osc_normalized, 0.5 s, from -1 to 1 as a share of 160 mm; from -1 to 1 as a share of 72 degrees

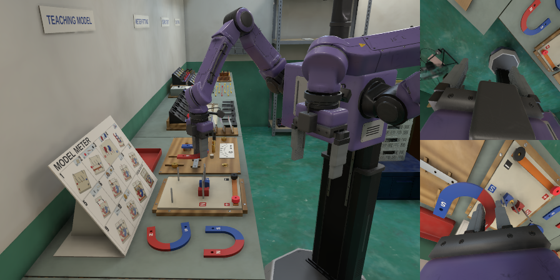R 482 -187 122, 0 0 -100, -21 98 0, 26. L 464 315 277, 0 0 -100, 0 -100 0, 94. Base. Camera 947 730 558, -45 -82 -35, -87 49 -2

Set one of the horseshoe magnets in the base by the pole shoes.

[-0.019, 0.657, 0.005, -0.002, 0.002, 0.030, 0.66, 0.000, 0.002, 0.000, 0.000, 0.000, 0.000, -1.00, 0.000, 0.000, 0.000]
